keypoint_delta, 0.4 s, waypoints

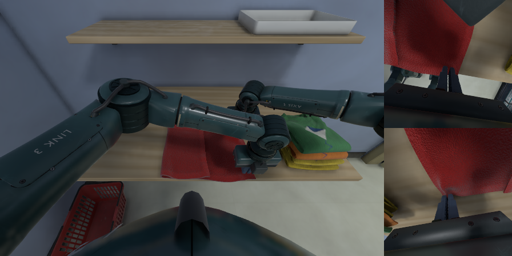R 186 444 446, 3 96 27, -100 3 0, 4. L 178 440 249, 4 99 14, 100 -4 -1, 5. Base. Head 0 45. Camera 1255, 0 71 71, 100 0 0

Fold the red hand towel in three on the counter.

R505509498501501503492500503 L506501499503501500478499500 B500500500
